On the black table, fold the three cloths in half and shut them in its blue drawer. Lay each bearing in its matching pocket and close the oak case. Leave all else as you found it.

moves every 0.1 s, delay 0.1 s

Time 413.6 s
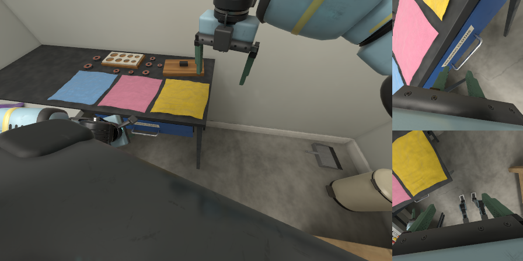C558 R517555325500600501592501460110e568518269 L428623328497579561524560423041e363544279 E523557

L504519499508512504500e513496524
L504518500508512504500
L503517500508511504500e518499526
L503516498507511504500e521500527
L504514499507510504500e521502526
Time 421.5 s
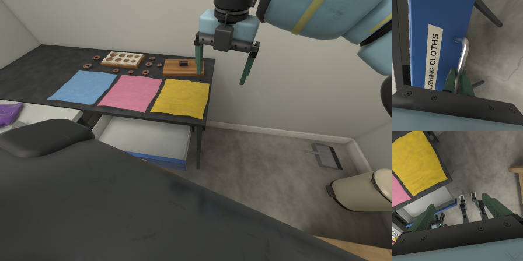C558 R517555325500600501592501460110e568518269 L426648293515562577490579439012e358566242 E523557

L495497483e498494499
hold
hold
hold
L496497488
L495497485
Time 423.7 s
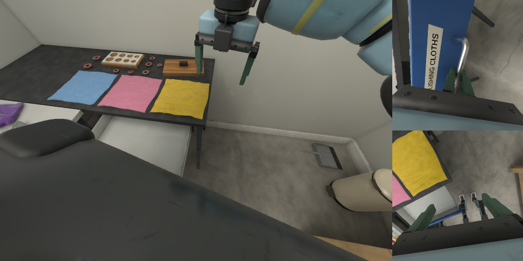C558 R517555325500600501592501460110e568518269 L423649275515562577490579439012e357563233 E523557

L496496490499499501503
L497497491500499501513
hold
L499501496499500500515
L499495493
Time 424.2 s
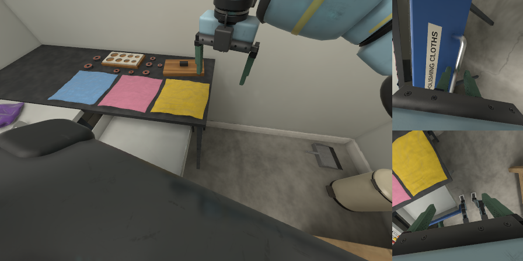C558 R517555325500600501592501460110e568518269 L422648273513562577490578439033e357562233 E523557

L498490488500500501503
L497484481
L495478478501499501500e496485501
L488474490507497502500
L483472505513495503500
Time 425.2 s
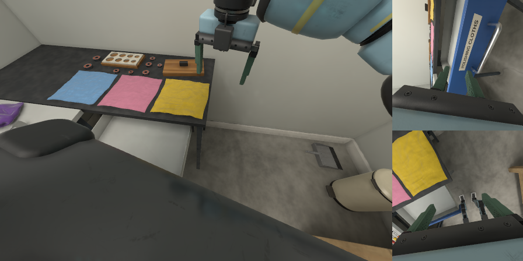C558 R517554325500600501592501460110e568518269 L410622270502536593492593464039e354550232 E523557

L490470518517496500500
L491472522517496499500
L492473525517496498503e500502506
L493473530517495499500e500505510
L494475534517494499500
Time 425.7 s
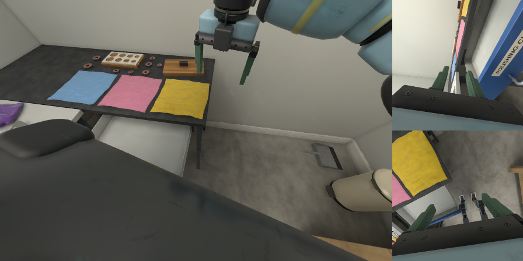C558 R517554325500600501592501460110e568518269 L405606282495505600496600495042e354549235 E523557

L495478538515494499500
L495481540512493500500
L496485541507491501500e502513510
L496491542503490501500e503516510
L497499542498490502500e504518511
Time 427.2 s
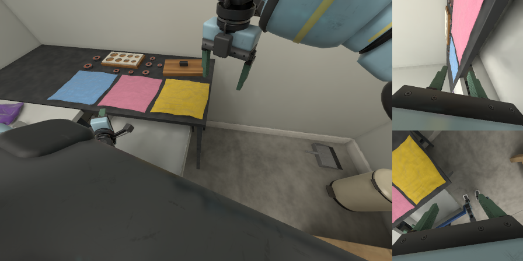C558 R519558325500600501582501443090e570520269 L407606335456528585491593465048e362574254 E523557

R505510500500514500496 L515499514483499497500
R506511500500515500500 L517497512483501496500
R506512500500516500496 L519496510483502496500
R505512499500517500500 L519495508483502496500
R505511500500517500496 L518494507484503496503
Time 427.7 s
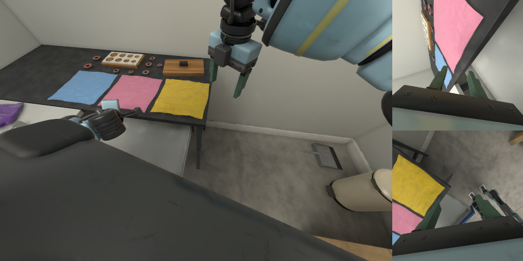C558 R522564325500600501563501422082e573522269 L416604342459556572496578437048e369580266 E523557

R506511500500517500500 L517494505484504496500
R506512499500517500496 L517494503484504496500
R506512499500518500500 L516494502484504496500
R506512500500518500496 L515495502484505496500e512497522
R506511500500516500500 L514496501484505496500e508490523
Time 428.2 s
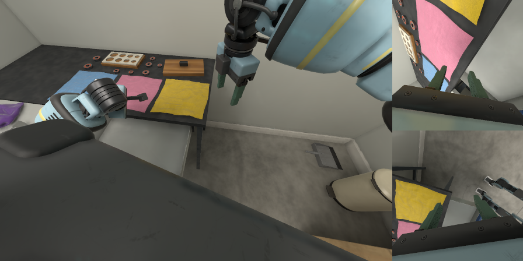C558 R525571325500600501533501406070e577526269 L425601344468578554495555417051e378584278 E523557

R505511500500516500496 L513495500484505496500e507487522
R505511500500516500500 L513494499484504495500e506484522
R505510500500515500496 L513493500484504495503e504480521
R505510500499513500500 L513492499484505494500e503480519
R504508500500512500496 L513490499485505493500e503481516
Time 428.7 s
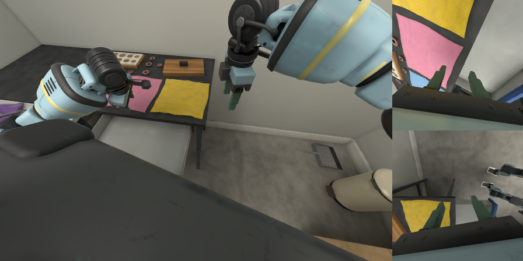C558 R528576325500600500504500400062e580529268 L432598344479593530491528405054e381576290 E523557

R504508500500511500500 L513489499485505492500e504482515
R503506500500510500496 L514485499486504492500e505482515
R503507500500509500500 L515482499486504491500e506483515
R502505500500507500500 L514481499487505491500e505483513
L508488499492503494500e503489507
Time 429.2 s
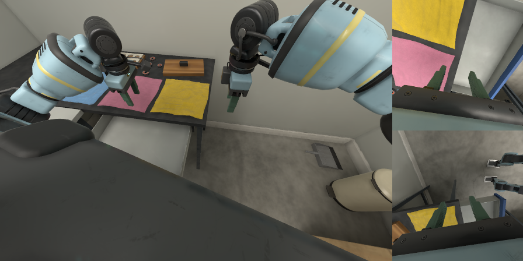C558 R530580325500600500485500401054e582530268 L440589343495600504484503401054e384566299 E523557

hold
hold
hold
R501500500
R501500499 L501500500
R502500499 L502500499 B500501501
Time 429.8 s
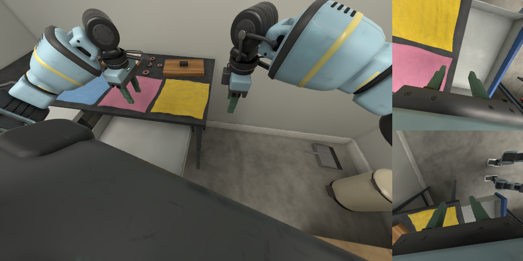C558 R530581325500600500483500401054e582531268 L441588343499600499483499401054e385564301 E523557

R503500498 L503500499 B501502501
R504500497 L504500499 B501503501
R504500497500501500500 L505500498500501500500 B501504502
R506500496 L506500497 B501505503
R506499496 L507500497e502498503 B502506503
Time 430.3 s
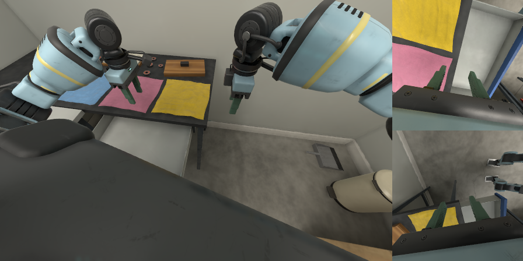C558 R532581324500600500483500402054e584531267 L443588342499600500482499402054e386564301 E523557

R508500495 L509500497500501500500e503497504 B502507503
R509500494500501500500 L509500497e504499504 B502507503
R510500493 L510500496e505500504 B502508504
R511500493500501500500 L511500495500501500500e505500504 B503508505
R511500493 L512500495e507500505 B503509505
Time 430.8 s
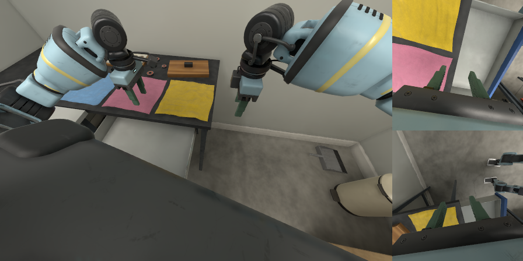C558 R536581320500600501482501402054e589531264 L448587340499600500481499402054e388564303 E523557

R512501492499501500500 L514501495500501500500e507501505 B503510505
R513500491 L514500494500501500500e508500506 B503511505
R514500490500501499500 L514499493e508500506 B503512506
R515500489500502499500 L516500493500501500500e509500506 B503512506
R515500489 L516500493500502500500e510500506 B504513506
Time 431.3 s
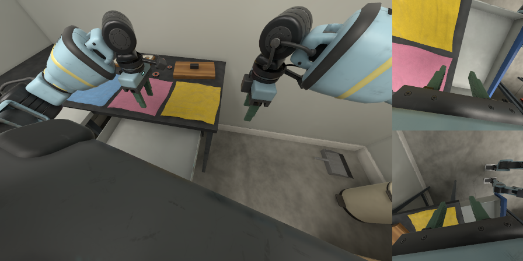C558 R543581316500600500480500402054e597531260 L455587337498600500480500402054e392564306 E523557

R516500489 L517500493e511501507 B504513507
R516500488500501500500 L518500493499501499500e511501507 B504514507
R517499487500502500500 L518500492499502499500e512500507 B504514507
R517499487 L518500491500502500500e513500507 B504514507
R518501487499502500500 L519500491e514500507 B504515508
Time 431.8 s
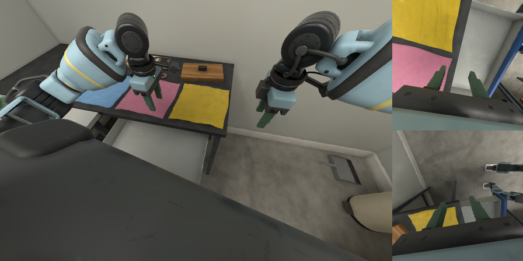C558 R552580309501600501477501403054e606531254 L464587333499600499477499403054e398564310 E523557

R518501486 L520500491500501500500e514501507 B504516508
R518500486500501500500 L519500491500502500500e515500507 B505516508
R518499486500502500500 L519500490500502500500e515500507 B505516508
R519500486 L521499490500502500500e516500507 B505516508
R519501485500502500500 L521500490e517501507 B504516508
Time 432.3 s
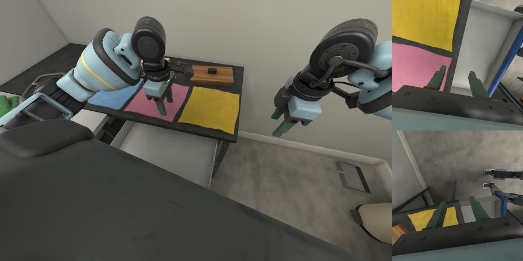C558 R562581302500600500474500403054e614531245 L475588328498600500474500404054e407564314 E523557

R519500484 L520500490500502500500e517500506 B504516508
R518499484500501500500 L520500489e517500506 B505517508
R518500484499502500500 L520500489500502499500e518500505 B505517508
R519501485499502500500 L520500489e519501505 B505516509
R519500484500502500500 L520500489500501500500e519499505 B505516509
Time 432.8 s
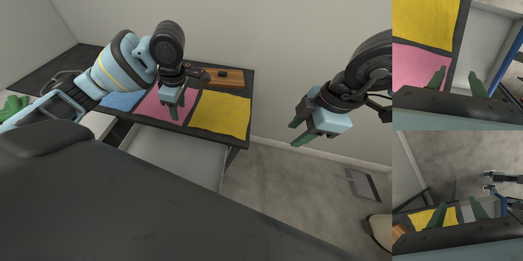C558 R572581293500600500471500404054e622532235 L486587322499600500470500404054e416564317 E523557

R519499484 L521500488500502500500 B504516508
R518499485500501500500 L520500489 B504517508
R517500484500502500500 L519500489499502500500 B505516508
R516500485 L518500490 B505516508
R517501485500501500500 L519500489500501500500 B504515508
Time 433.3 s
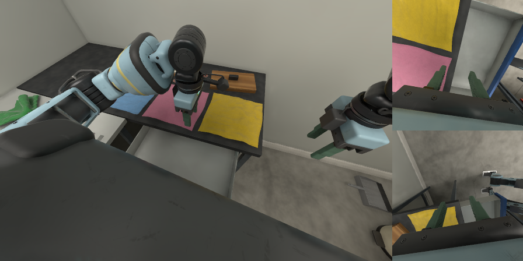C558 R582580284500600500468501405054e629532223 L497587316499600500468499405054e428564319 E523557

R517500484499502500500 L519500489500502500500 B504515508
R516499484 L517499489 B504515507
R515500486500501500500 L517500490500501500500e516497501 B504515507
R514500487500501500500 L516500490500501500500 B504514507
R514500487500502500500 L515500490500502499500 B504513507
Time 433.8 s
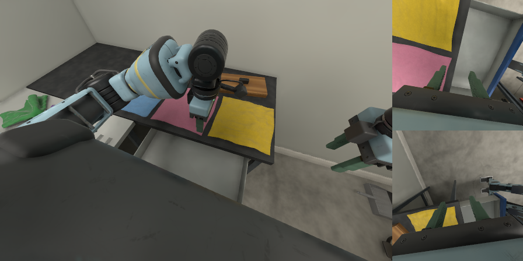C558 R591581276500600500466500406054e633534211 L507588310498600500465499406054e438564320 E523557

R514501486 L515500490 B504513506
R513500487500501500500 L515500491500501500500 B504512506
R512500488 L514500491500501500500 B503511506
R511500488500501500500 L513500491500501500500 B503511506
R510500489500502500500 L512500492500501500500 B503511505
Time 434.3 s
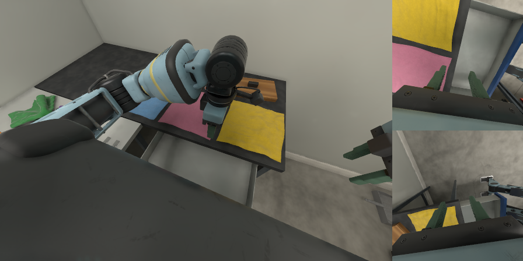C558 R598581269500600500463500407054e635535201 L515588305499600500463499407054e447564319 E523557

R510500491 L511500493500501500500 B503510505
R509500491 L510500494500501500500 B503509504
R509500491 L509500494500501500500 B502508504
R508500492500501500500 L509500494 B502507504
R506500493 L508500494 B502507504
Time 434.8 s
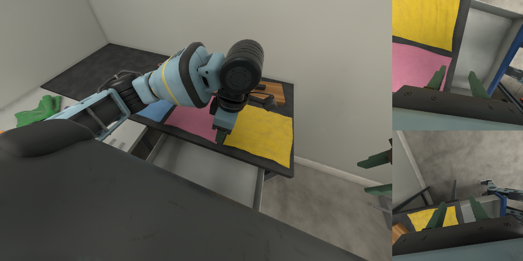C558 R603581263500600500462500408054e635535193 L521588301498600500461499408054e453564318 E523557

R506500494 L507500495500501500500 B502506503
R505500495 L505500496 B501505502
R504500495500501500500 L504500497 B501504502
R503500496 L504500497 B501503502
R503500498 L503500498 B501502501
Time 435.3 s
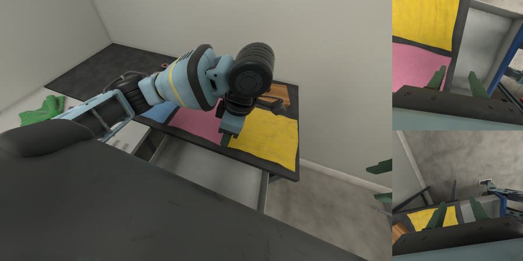C558 R606581260501600500461500408054e636536189 L524588298498600500460499408054e457564317 E523557

R502500499 L502500499 B500502500
R501500499
hold
hold
hold
